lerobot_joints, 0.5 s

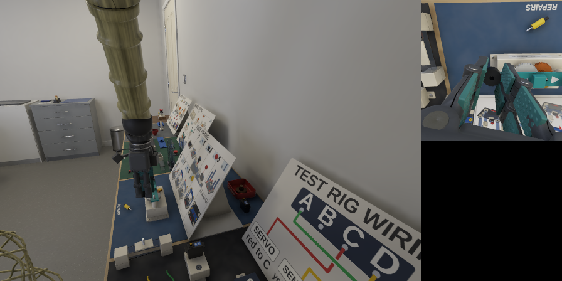R joints 136 31 17 129 -78 -35 -78, 553 -245 129, -1 -1 -100, 59 81 -1, 22. Torso joints 710. Camera 356 -850 520, 58 74 -34, 79 -61 1
{"j1.pos": 135.5, "j2.pos": 31.3, "j3.pos": 16.6, "j4.pos": 129.4, "j5.pos": -77.8, "j6.pos": -35.2, "j7.pos": -78.3, "grip.pos": 20, "t1.pos": 709.9}

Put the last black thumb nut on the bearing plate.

{"j1.pos": 131.8, "j2.pos": 35.8, "j3.pos": 23.9, "j4.pos": 126.0, "j5.pos": -78.6, "j6.pos": -42.6, "j7.pos": -133.8, "grip.pos": 12, "t1.pos": 709.2}
